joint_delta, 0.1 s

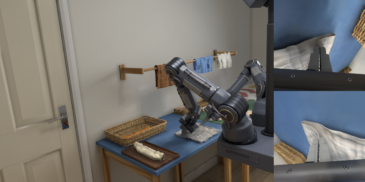R joints 45 58 41 127 27 -35 26, 474 -150 41, 60 29 -74, -79 10 -60, 2. L joints 0 53 10 126 20 -39 67, 471 68 42, 61 -24 -75, 79 9 61, 2. Torso joints 524. Base. Camera -476 1191 631, 76 -62 -20, -64 -76 -9

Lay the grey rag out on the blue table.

R514530499512456460508502 L513525505511471453512502 B500500500
